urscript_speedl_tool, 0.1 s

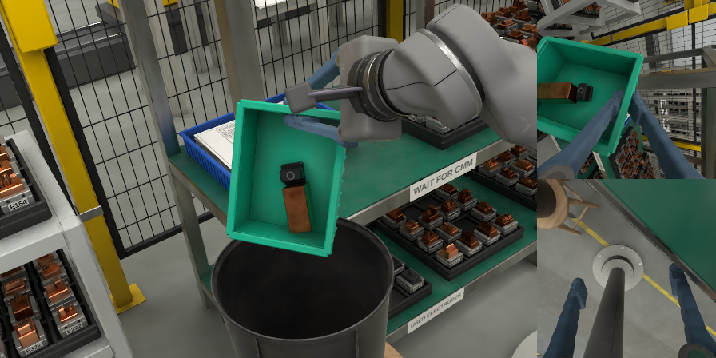R 309 182 932, 0 100 0, 14 0 99, 124. L 0 294 604, -51 45 73, 8 -82 56, 4. Camera 1207, -7 54 84, 99 13 0

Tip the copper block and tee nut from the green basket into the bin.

speedl(in_tool([0.000, 0.000, 0.000, 0.00, 0.00, 0.00]), a=5) # right
rq_move(0) # right
speedl(in_tool([0.054, -0.013, -0.038, -0.55, 0.14, -0.37]), a=5) # left
rq_move(255) # left
